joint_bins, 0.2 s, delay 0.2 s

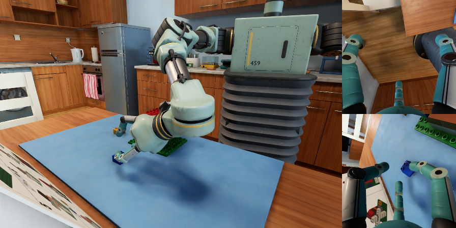R joints 91 15 -132 59 -146 133 99, 558 -365 818, -24 -82 -53, 15 51 -85, 46, tips 0 -31 146, 27 16 147, -27 15 146. L joints 112 50 -96 95 -118 124 -87, 496 302 1010, 0 0 -100, 0 -100 0, 142, tips 0 82 147, 71 -41 147, -71 -41 147. Torso joints 276. Base. Camera 945 -98 1050, -90 -32 -31, -34 94 0

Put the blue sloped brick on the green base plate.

124 131 129 128 127 124 131 84 128 128 128 128 128 128 128 128 128 128 128 128 128 128 128 128 255 128 128 128 128 128 128 128 128 128 128 128 128 128
